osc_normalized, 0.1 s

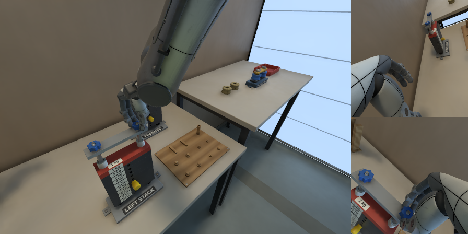R 494 31 302, 0 0 -100, 76 65 0, 19, tips 15 31 134, 26 66 135, 6 66 135, -12 47 60. L 535 419 372, -1 0 -100, -91 42 0, 62, tips 12 -12 134, 26 -90 135, 7 -90 135, -11 -43 71. Base. Head -11 36. Camera 140 -13 572, 79 -16 -59, -19 -98 0

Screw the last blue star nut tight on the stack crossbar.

[-0.001, -0.002, -0.005, 0.003, 0.001, 0.009, 0.90, 0.006, -0.057, 0.019, 0.006, 0.031, 0.012, 0.000, 0.031, 0.012, 0.000, 0.000, 0.000, 0.000, 0.000, 0.000, 0.000, 0.000, 0.000, -0.19, 0.000, 0.000, 0.000, 0.000, 0.000, 0.000, 0.000, 0.000, 0.000, 0.000, 0.000, 0.000, 0.000, 0.000, 0.000, 0.000, 0.000]
